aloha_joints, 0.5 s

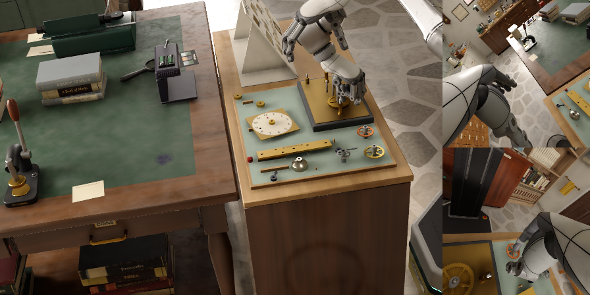R joints 61 33 -59 103 103 -84 -64, 502 -5 114, -1 -2 -100, -77 64 0, 13, tips 15 30 134, 16 72 136, 7 47 80, -11 43 71. L joints 74 66 -42 121 70 -96 65, 634 238 434, 0 0 -100, -100 0 0, 104, tips 9 10 133, 25 -112 135, 6 -113 135, -11 -113 131. Torso joints 733. Base. Camera 861 1533 1172, 1 -80 -60, -99 8 -13
[1.285, 1.149, -0.727, 2.107, 1.222, -1.679, 1.134, 1.00, 0.009, 0.010, 0.133, 0.025, -0.112, 0.135, 0.006, -0.113, 0.135, -0.011, -0.113, 0.131, 1.063, 0.572, -1.024, 1.792, 1.805, -1.468, -1.121, 0.13, 0.015, 0.030, 0.134, 0.016, 0.072, 0.136, 0.007, 0.047, 0.080, -0.011, 0.043, 0.071, 0.733, 0.000, 0.000, 0.000]

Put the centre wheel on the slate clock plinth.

[1.285, 1.150, -0.727, 2.108, 1.222, -1.679, 1.135, 1.00, 0.009, 0.010, 0.133, 0.025, -0.112, 0.135, 0.006, -0.113, 0.135, -0.011, -0.113, 0.131, 1.113, 0.312, -1.088, 1.642, 1.693, -1.396, -1.039, 0.13, 0.015, 0.030, 0.134, 0.016, 0.072, 0.136, 0.007, 0.047, 0.080, -0.011, 0.043, 0.072, 0.733, 0.000, 0.000, 0.000]
